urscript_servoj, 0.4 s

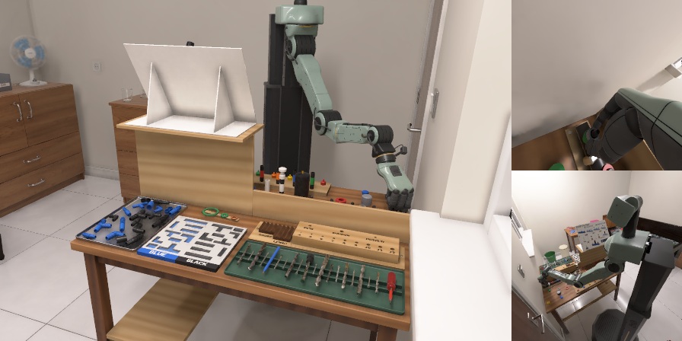R joints -13 40 62 -3 -66 5, 812 180 57, -2 0 -100, 99 14 -2, 14, tips 19 33 149, 21 76 150, 8 54 76, -13 52 68. Torso joints 610. Base. Camera 1927 -451 642, -93 13 -35, 13 99 2
servoj([-0.2270, 0.7034, 1.0851, -0.0487, -1.1601, 0.0919])
rq_move(225)
set_thumb([0.019, 0.033, 0.149])
set_index([0.021, 0.076, 0.150])
set_middle([0.008, 0.054, 0.076])
set_ring([-0.013, 0.052, 0.068])
set_torso([0.610])
set_base([0.000, 0.000, 0.0000])

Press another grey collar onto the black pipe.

servoj([-0.2259, 0.6963, 1.2029, -0.0461, -1.2701, 0.0851])
rq_move(193)
set_thumb([0.020, 0.023, 0.149])
set_index([0.020, 0.088, 0.149])
set_middle([0.008, 0.053, 0.083])
set_ring([-0.013, 0.049, 0.076])
set_base([0.000, 0.000, 0.0005])
